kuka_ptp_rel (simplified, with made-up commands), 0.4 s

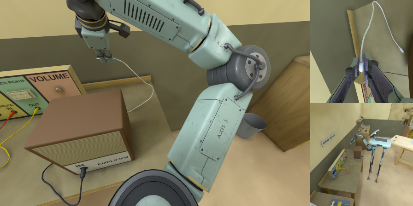R joints 44 116 -49 110 100 -97 -18, 656 160 313, 55 18 -82, -83 -2 -56, 11. Torso joints 608. Base. Head -2 45. Camera 237 -3 480, 71 -2 -70, -3 -100 0

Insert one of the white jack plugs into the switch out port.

PTP_REL {A1 5.34, A2 -0.99, A3 4.67, A4 1.90, A5 -2.28, A6 0.29, A7 3.43}
GRIP(0.0)
